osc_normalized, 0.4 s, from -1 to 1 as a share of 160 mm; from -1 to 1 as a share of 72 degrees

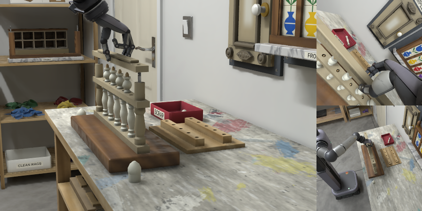R 513 -160 236, 0 0 -100, 100 -1 0, 25, tips 13 19 104, 20 57 105, 5 57 105, -8 30 56. Base. Camera 162 -1399 364, 35 92 -20, 94 -35 0

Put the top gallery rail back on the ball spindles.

[0.001, 0.000, -0.026, 0.000, 0.000, 0.000, 0.76, 0.000, 0.000, 0.000, 0.000, 0.000, 0.000, 0.000, 0.000, 0.000, 0.000, 0.000, 0.000, 0.000, 0.000, 0.000]
